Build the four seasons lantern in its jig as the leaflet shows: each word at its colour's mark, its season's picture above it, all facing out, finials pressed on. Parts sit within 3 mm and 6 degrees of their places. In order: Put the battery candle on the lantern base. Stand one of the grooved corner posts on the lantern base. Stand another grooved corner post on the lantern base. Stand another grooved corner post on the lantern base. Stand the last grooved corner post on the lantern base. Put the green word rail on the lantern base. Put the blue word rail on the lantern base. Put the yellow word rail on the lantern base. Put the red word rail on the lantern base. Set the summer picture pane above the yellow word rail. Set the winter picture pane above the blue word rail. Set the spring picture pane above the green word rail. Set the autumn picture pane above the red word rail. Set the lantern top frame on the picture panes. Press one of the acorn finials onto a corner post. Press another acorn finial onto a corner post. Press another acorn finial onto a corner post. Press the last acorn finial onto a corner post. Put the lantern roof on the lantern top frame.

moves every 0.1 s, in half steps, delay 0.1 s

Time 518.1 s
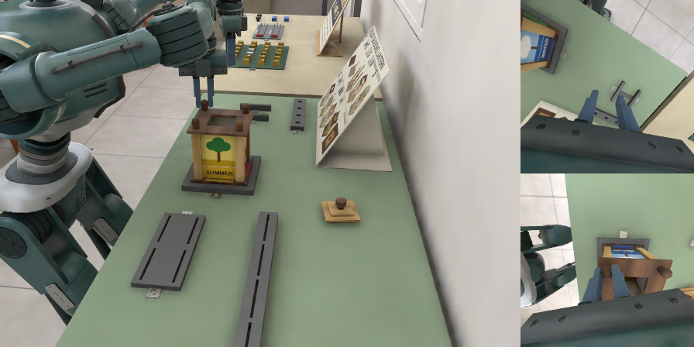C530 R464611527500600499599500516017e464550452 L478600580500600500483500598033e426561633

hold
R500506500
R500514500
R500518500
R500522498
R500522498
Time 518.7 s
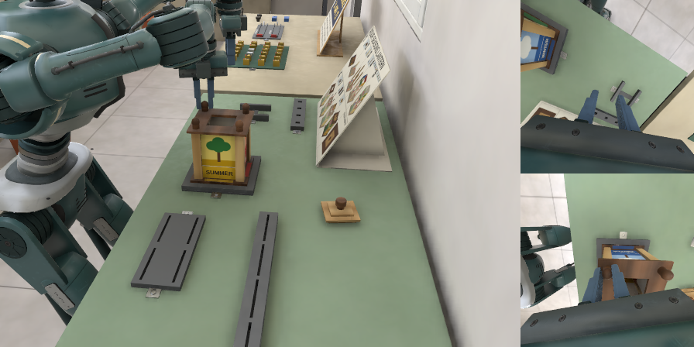C530 R464612527500600500599500516017e465550452 L478600580500600500483500598033e426560633

hold
hold
hold
R500508498
R500502498
R500498498
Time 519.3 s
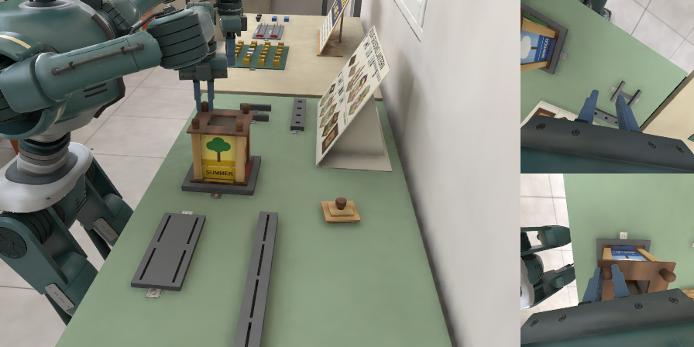C530 R464613527500600500599500516017e465551452 L478600580500600500483500598033e426561633

R500496498
hold
R500496500
R500496500
hold
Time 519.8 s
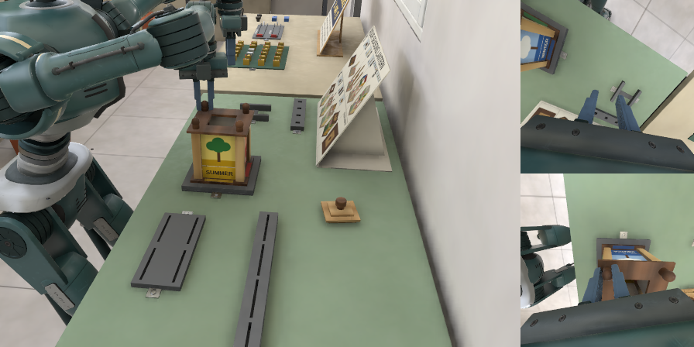C530 R464612527500600500599500516017e465551452 L478600580500600500483500598033e426561633

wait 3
R500502500
R500506500500500500515
R500506500
hold
hold
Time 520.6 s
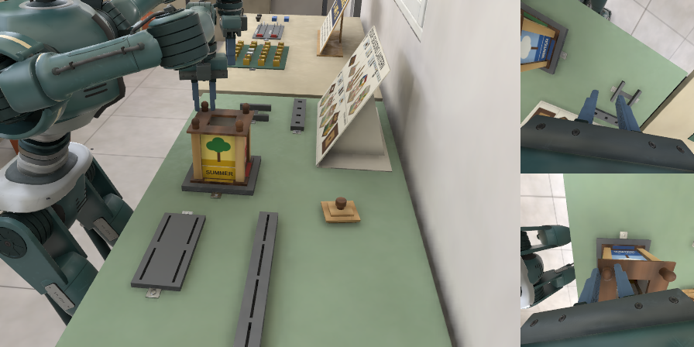C530 R464613527500600500599500516031e465551452 L478600580500600500483500598033e426561633

hold
R500490500
R500476500
R503452497
R511434493500502500512e489464490
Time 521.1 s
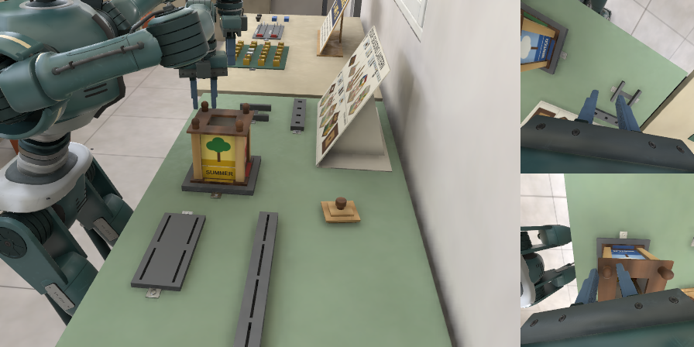C530 R464611527500600499599500516032e464550452 L478600580500600500483500598033e426561633

R532440478504510501500
R554460462506518501500
R574488449508524500500
R583510442510528500500
R586524440512530499500
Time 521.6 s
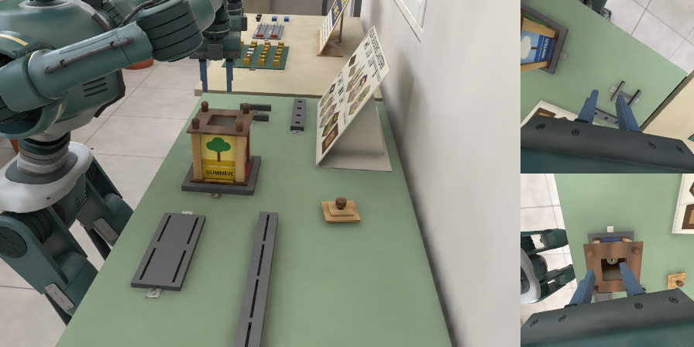C530 R475598519500600504600500505044e463546443 L478600580500600500483500598033e426560633

R588524439512530499500
R589524437512528499500
R589524437512528497500
R589524437509530496500
R590524439509530496500
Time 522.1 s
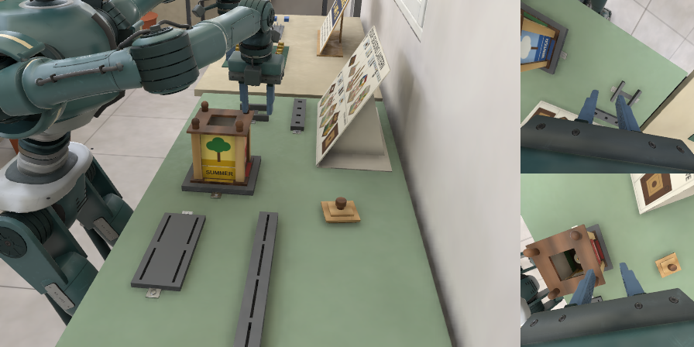C530 R499605503503599515597501478044e463553428 L478600580500600500483500598033e426560633

R592522438511528495500
R589522437511528495500
R591522434509530494500
R589526437508530492500
R586536442508528492500
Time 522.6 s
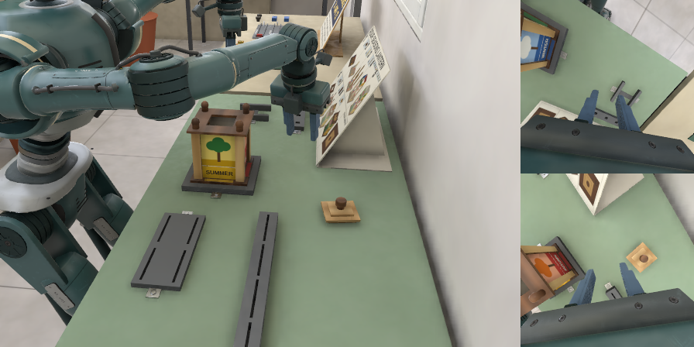C530 R521610488511597522589501455044e463561421 L478600580500600500483500598033e426560633

R579550445509524494500
R560564458507520494500
R539572474503514495500
R519562487
R509546496500502498500
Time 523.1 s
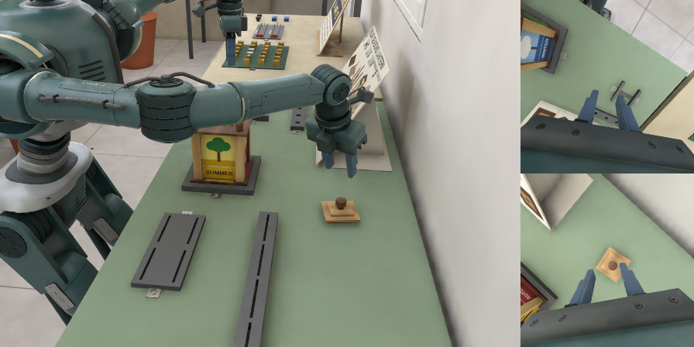C530 R542625474522594526576500435044e464571423 L478600580500600500483500598033e426560633

R502528500
R500516500
R500508500
R500506500
hold
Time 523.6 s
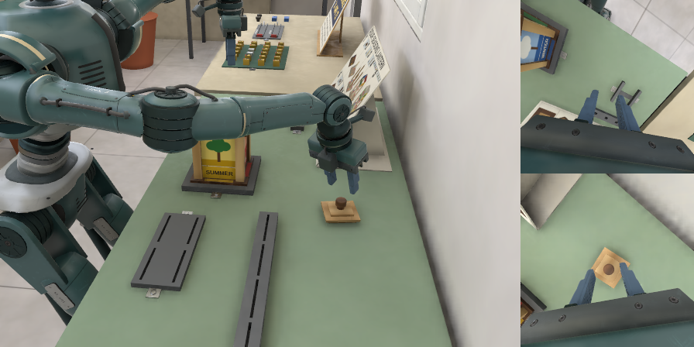C530 R543633473523594525575500434044e464575424 L478600580500600500483500598033e426560633

hold
R500500500
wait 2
R500510500
R500522500
R500538500
R500546500
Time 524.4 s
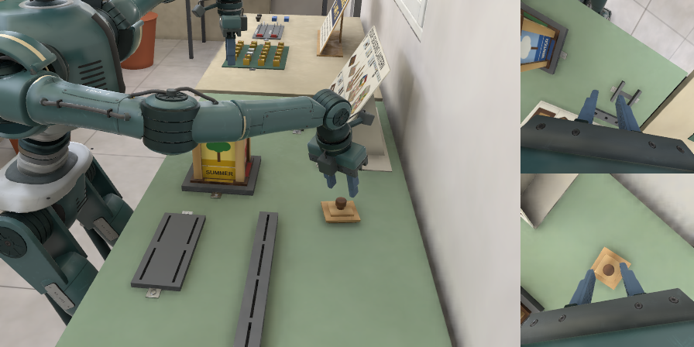C530 R543635473522594525575500434044e464576424 L478600580500600500483500598033e426560633

R498542500
R498528500
hold
R500504500
hold
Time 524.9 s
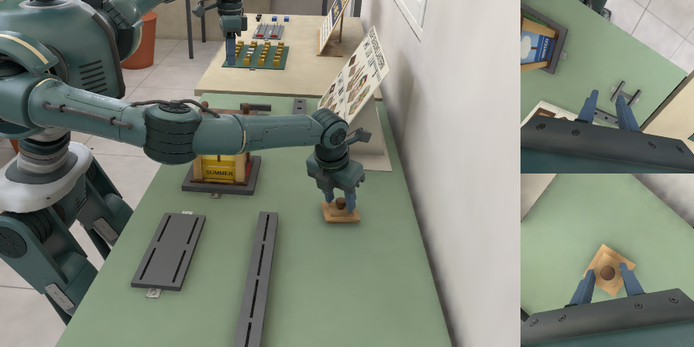C530 R543644473523594525575500434044e464580425 L478600580500600500483500598033e426560633

R500500500500500500460
R500498500500500500460
R500498500500500500460
R500500500500500500467
hold
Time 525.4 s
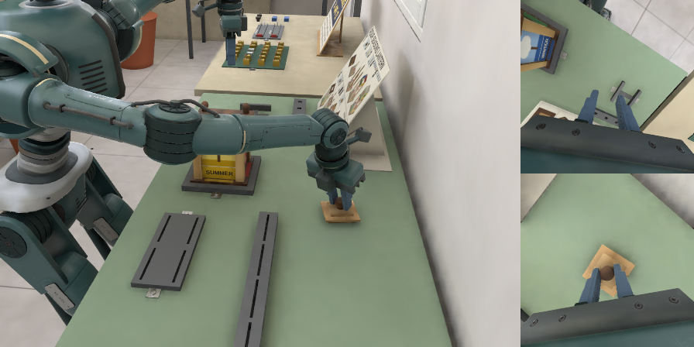C530 R543644473523594525575500434023e464580425 L478600580500600500483500598033e426560633

hold
R500494500
R500484500
R499462502e501472494
R495438505
R486418510
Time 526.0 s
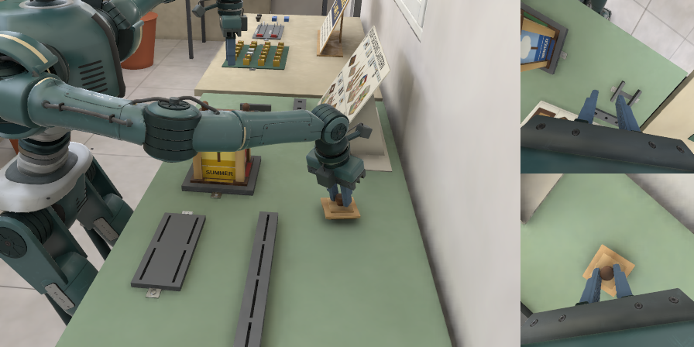C530 R542640473523594525575500434022e464578424 L478600580500600500483500598033e426560633

R473406517502502500500
R457404527502504500500
R443412535500504502500
R431426544500504502500
R422440550500506502500
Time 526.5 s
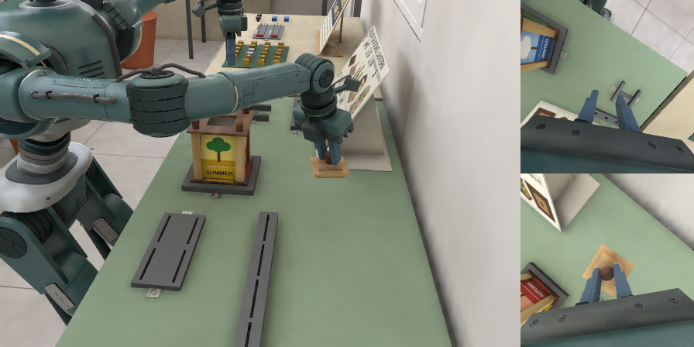C530 R533617479524594525574499432022e462564418 L478600580500600500483500598033e426560633

R416450552500506502500
R413454555500506500500
R413456557500506500500
R413456557500506502500e490454509
R411458555500506502500
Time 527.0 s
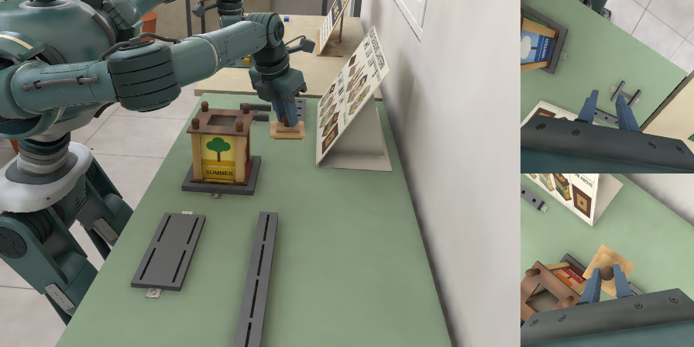C530 R511603492526594523570499428022e458553415 L478600580500600500483500598033e426560633

R411458555500506502500
R411460557500506502500
R411466557500506500500
R418492551500504500500
R432530542500504502500
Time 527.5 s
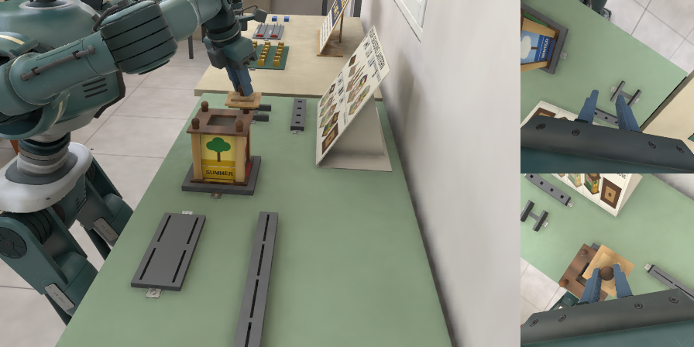C530 R487592507527594521565499424022e457541422 L478600580500600500483500598033e426561633

R453552528
R477554514e510508516
R493542504
R498526500
R500514500
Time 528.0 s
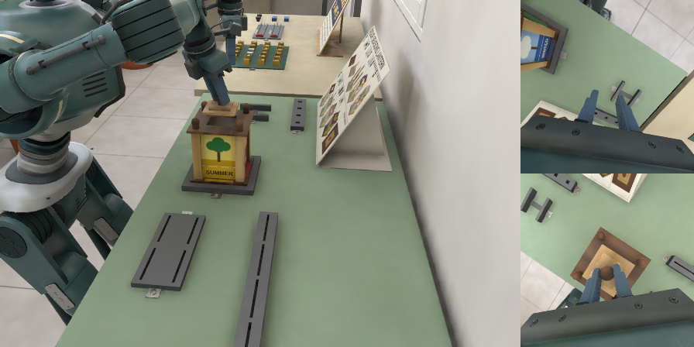C530 R476603513527594521564499423022e459541427 L478600580500600500483500598033e426560633

R500506500
R500504500
hold
hold
R500500500
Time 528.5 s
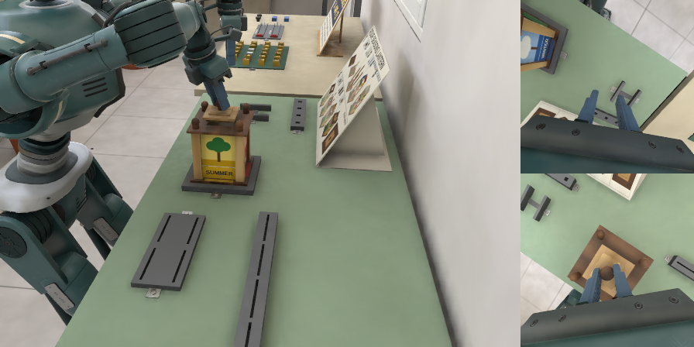C530 R476605513527594521564499423022e459542428 L478600580500600500483500598033e426560633

hold
hold
R500504500500502500500
R500508500500504498500
R500508502
R500506502
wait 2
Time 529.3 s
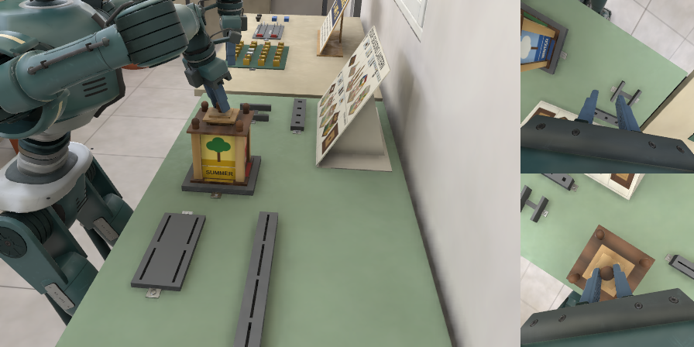C530 R476606514528594520562498422022e460542428 L478600580500600500483500598033e426560633

hold
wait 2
R501504498
R501510498
R500514500
R500512500
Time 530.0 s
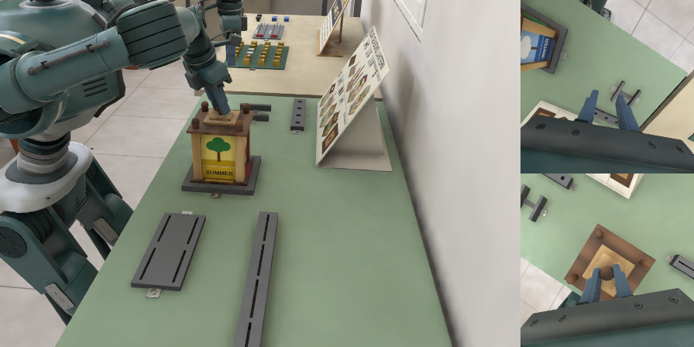C530 R476608513528594520562499422022e460543428 L478600580500600500483500598033e426560633

hold
R500504498
hold
hold
R500504500500500502515
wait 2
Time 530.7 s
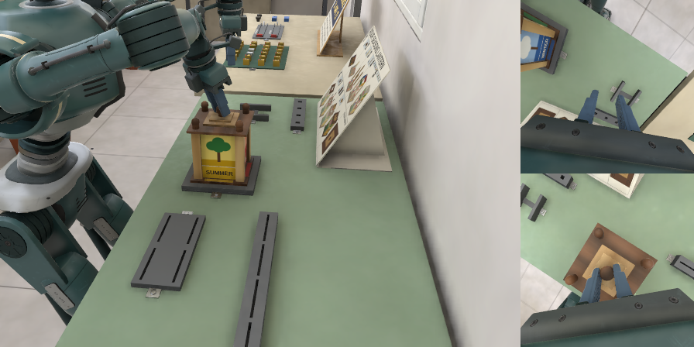C530 R476609513528594521562499422026e460544428 L478600580500600500483500598033e426560633

hold
R500494500
R500486500
R501470496
R500452492
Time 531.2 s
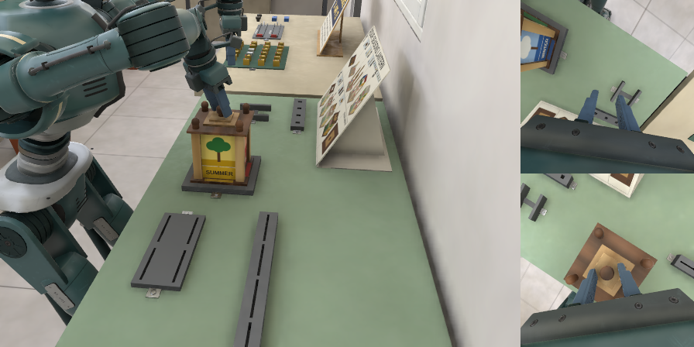C530 R476608513527594521562499422037e460543428 L478600580500600500483500598033e426560633

R497450478498500500500
R493466454497500503500
R489486429496500507500
R486498411494500508500
R484504401494500508500
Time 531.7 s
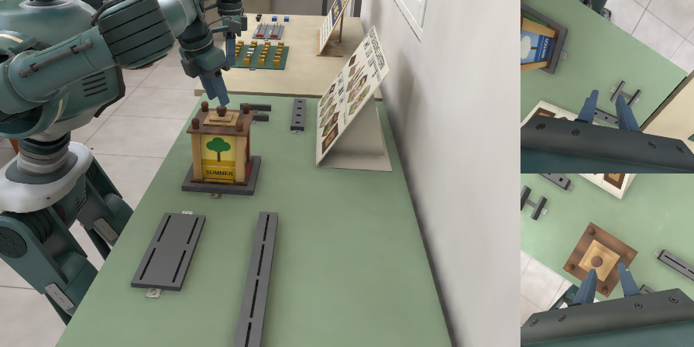C530 R475599504525595519563499422037e455540419 L478600580500600500483500598033e426560633

R482504395494500510500e450512414
R484504393492500510500
R484504395492500508500
R482506395492500508500
R483506397494500508500
